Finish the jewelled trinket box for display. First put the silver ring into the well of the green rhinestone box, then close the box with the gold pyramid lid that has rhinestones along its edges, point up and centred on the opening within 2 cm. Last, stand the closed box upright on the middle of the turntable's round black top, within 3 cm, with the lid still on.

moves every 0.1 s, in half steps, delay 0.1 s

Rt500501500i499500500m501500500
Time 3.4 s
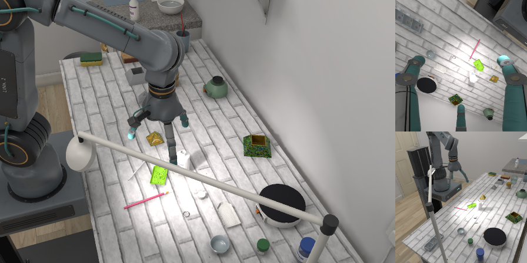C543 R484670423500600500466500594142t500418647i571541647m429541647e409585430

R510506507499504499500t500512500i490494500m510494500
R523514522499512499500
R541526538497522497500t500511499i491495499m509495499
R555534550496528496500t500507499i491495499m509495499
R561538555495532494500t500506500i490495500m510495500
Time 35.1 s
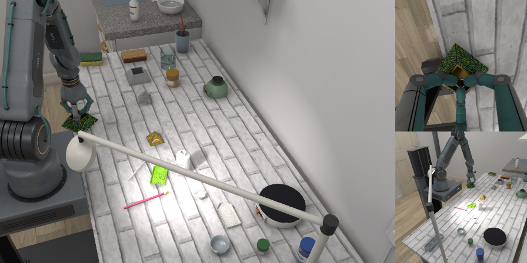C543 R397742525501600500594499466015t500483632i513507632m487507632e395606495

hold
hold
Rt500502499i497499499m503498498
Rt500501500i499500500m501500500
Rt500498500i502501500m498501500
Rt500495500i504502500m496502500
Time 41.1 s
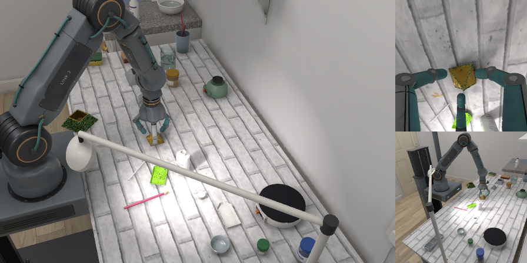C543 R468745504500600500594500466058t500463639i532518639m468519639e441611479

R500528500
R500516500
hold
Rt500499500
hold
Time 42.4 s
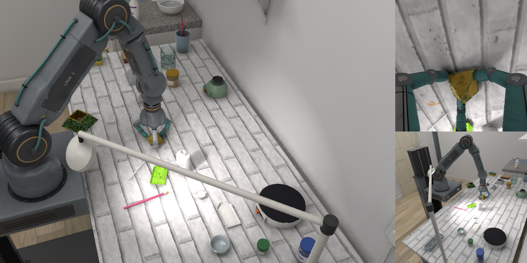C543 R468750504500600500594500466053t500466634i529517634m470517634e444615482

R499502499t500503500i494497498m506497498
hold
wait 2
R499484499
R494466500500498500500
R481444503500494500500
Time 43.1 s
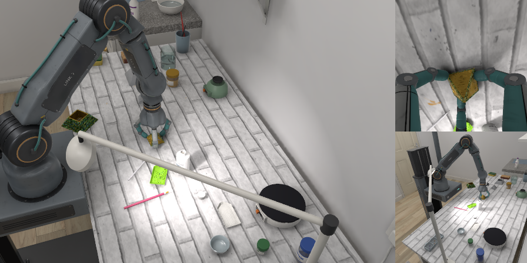C543 R468749504500600500594500466052t500466636i529517636m471517635e444615481

R463430510500490500500
R430436521500482500500
R400450530500474500500
R378466536500468500500
R368476537499464501500
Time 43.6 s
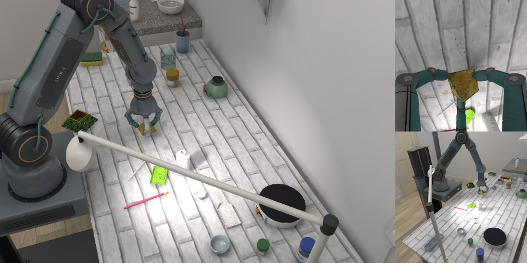C543 R456737508501600500597500476052t500466637i529517636m471517635e429604479

R367482538499464501500
R367484538499464501500
R365486537501464501500
R368484537501464501500
R373486536501466501500
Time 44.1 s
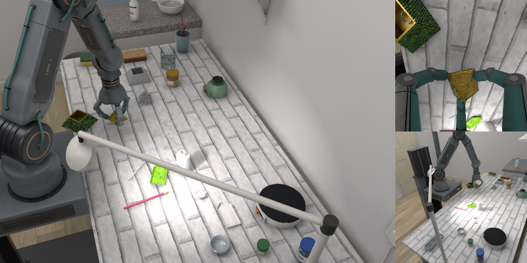C543 R431734515501600500600499500052t500466637i529517636m471517635e415601483

R380486535500468503500
R391490530500472503500
R404494526500474503500
R420504522501478501500
R436514519501482501500
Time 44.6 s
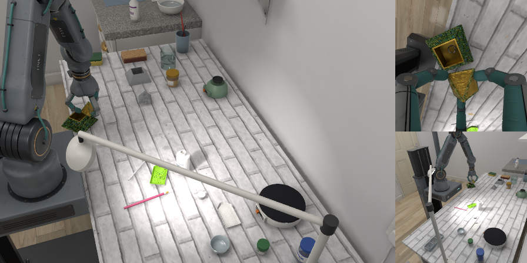C543 R405732522501600500597499524052t500466637i529517636m471517635e398599486

R453520514501488501500
R467522509499492501500
hold
R493508501
R499500499501498501500t500504498i496497498m504496498
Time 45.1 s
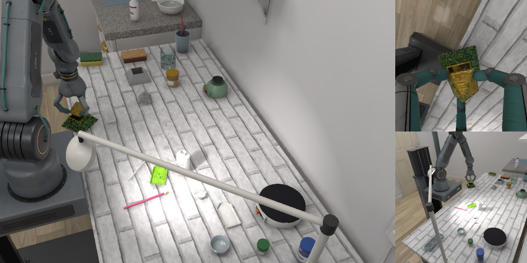C543 R396736524500600499595500531052t500466637i529517636m471517635e394602490

hold
hold
hold
hold
hold
hold
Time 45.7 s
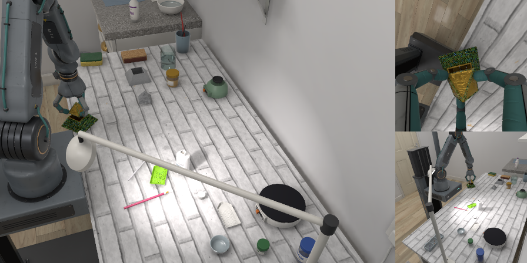C543 R396736524500600500595500532052t500466636i529517635m471516635e394602490

R496510498500500503500
R493522498500498506500
R493528495498498507500
R496526496
R499516496
hold
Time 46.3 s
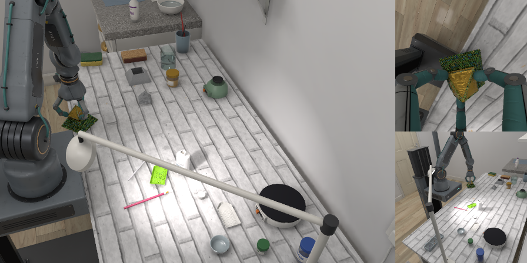C543 R395740524497600499595503532052t500466636i529517635m471516635e395605493

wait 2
R501498499
hold
Rm505498499
hold
Rt500503499i498498499m503499499
R499500499t500501500i499500500m500499500
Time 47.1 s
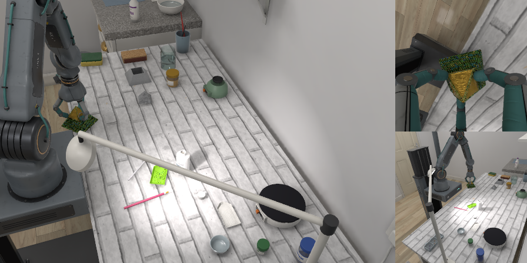C543 R395740524497600499595504532052t500466636i529517635m471517635e395605494

R499502499t500498502i501501502m498500502
Rt500496505i503502505m497501505
Rt500494507i507504510m493504510
Rt500491509i506503510m494503510
Ri510505511m491505511
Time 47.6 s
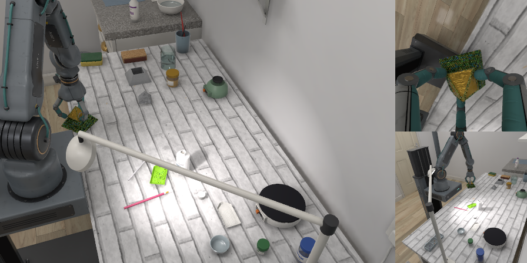C543 R395739524497600499595503532058t500459644i530518641m469517641e395604493

Rt500497503i513507509m488508509
Ri510505505m486509508
Ri501500499m483510508
Ri497498497m482512507
Rm480513506
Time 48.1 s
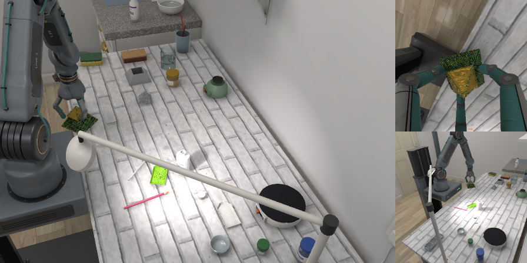C543 R395738524499600498595502532067t500456647i540523649m470516645e394604493

Rm479514505
R500518497m477515504
Rm476516504
R500514497m474517503
R500512494m473518502
R500510494m472519502
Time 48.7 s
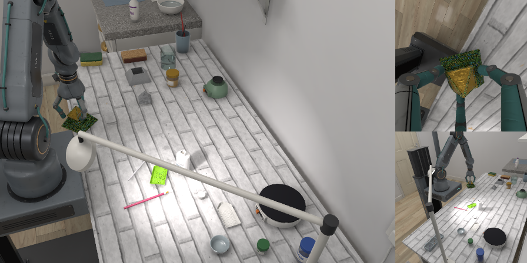C543 R395738524499600498595502532067t500456647i538522647m469517646e394604493

R500506497m487510500
R499490499m510494499
R499486499m516490498
R499486499m513491498
R501486499
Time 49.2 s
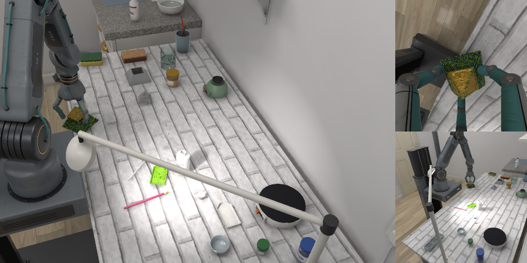C543 R395739524497600499595504532076t500456647i538522647m458525647e395604493

R507486502
R514484503
R520484506
R521486505
R520490504
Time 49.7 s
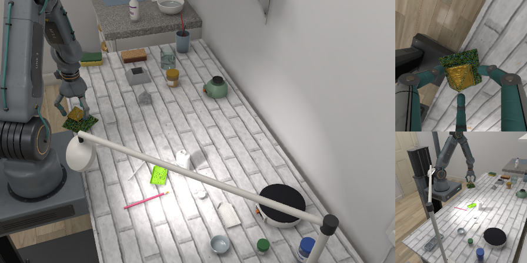C543 R397736525496600499595504532073t500456647i538522647m461522646e396603491

R517492504
R514496503
R511498503
R508498500
R508498500
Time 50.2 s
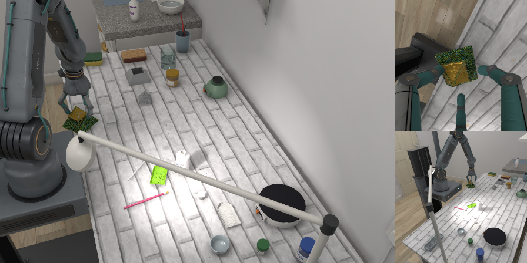C543 R400735526496600499595504532073t500456647i538522647m461522646e398602490

R507498499
R508498500
hold
R507500502
R506500500
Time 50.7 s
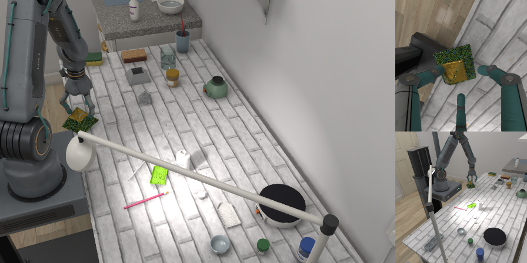C543 R401735526496600499595504532073t500456647i538522647m461522646e398602490

R506500500
R504498499t500501500
R504498499
hold
hold
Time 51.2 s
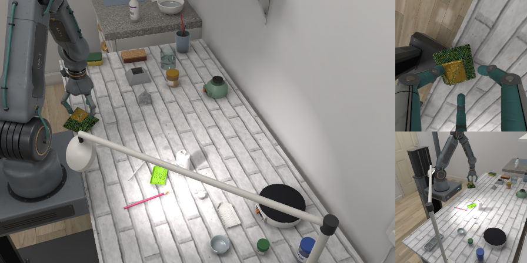C543 R402735526496600499595504532073t500456647i538522647m461522646e399603490

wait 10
Rt500498501i501501501m499501501
Rt500489503i509506503m491505503
Rt500479503i521512503m479512503
Rt500470500i528516500m473515500
Rt500475498i524514497m477513497
Rm486508497
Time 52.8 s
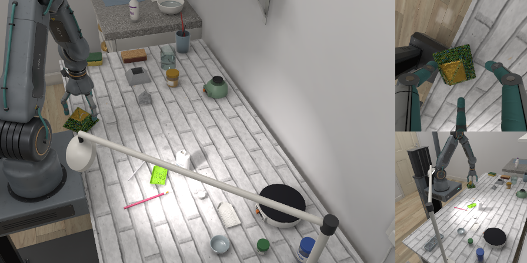C543 R402735527497600499595504532115t500435650i557533650m443533650e399603490

Rt500491498
Ri502501499
Rt500497499
R499498496502500496500t500512500i490494500m510494500
R495496494502500490500t500505501i495497502m505497502
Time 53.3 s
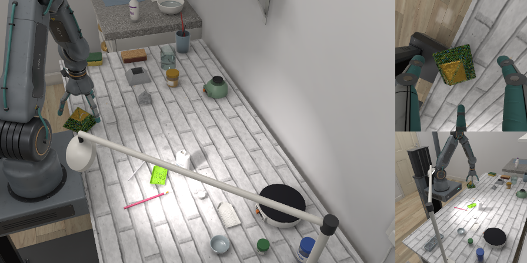C543 R402735527497600499595504532142t500417647i571541647m429541647e399603490

R486492491505500482500t500503499i498499499m502499499
R478488488508500476500t500501499i498499499m502499499
R472486488510500469500i499499499m502499499
R467486484511500465500t500504500i497498500m503498500
R467490487513500464500t500504500i497498500m503498500
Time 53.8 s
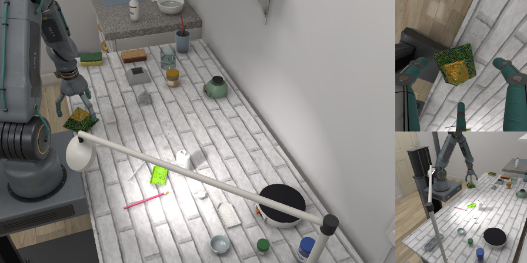C543 R399734525509600502594491532132t500426647i563537647m436537647e393601488

R468498486514500462500t500501500i499499500m501499500
R471504489514500465500t500505502i492495502m509495502
R474510489513502469500t500501500i499500500m501500500
R478510491511502474500t500504501i494497501m506497501
R482510492508502476500t500499499i502502499m497502499
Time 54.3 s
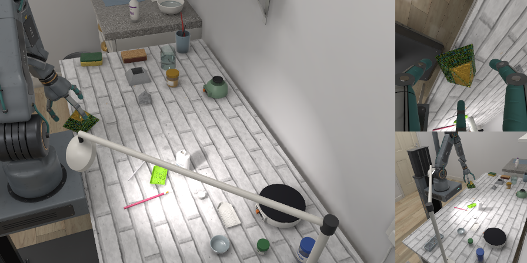C543 R393734522536593512588463530120t500431648i558534648m442534648e376602488

R485508492508500479500t500503500i496498500m504498500
R486508494506500483500t500498499i503502499m497502499
hold
R496502498503500494500
hold
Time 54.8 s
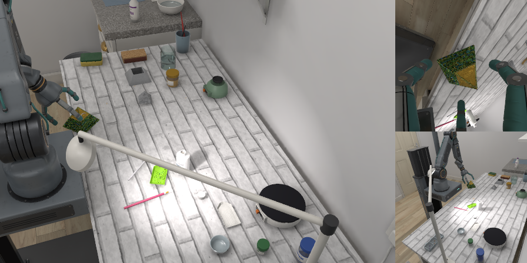C543 R390735521547587516583451528121t500431647i559534647m441534647e369605490

hold
hold
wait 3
R504518499
R506536500
R510550502499502501500
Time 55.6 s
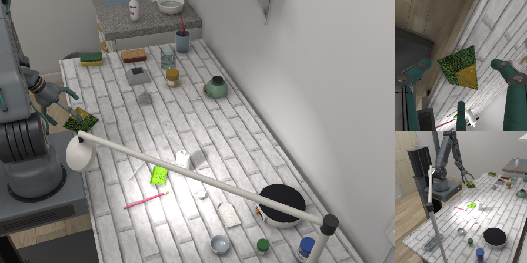C543 R390736521547587516582450527124t500430647i560535647m440535647e368606491

R511550503
R513542502
R510532502500500500500
R507520502
hold
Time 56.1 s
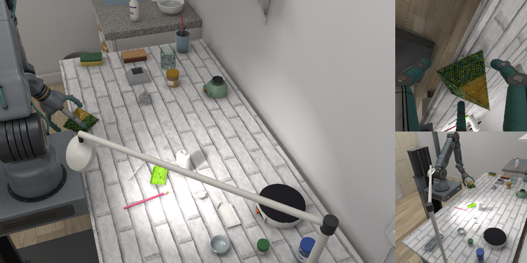C543 R392746522547587515582450527124t500430647i560535647m440535647e367614500

hold
hold
Rt500507500i497498500m503498500
hold
Ri497498500m503498500
Ri497498500m503498500
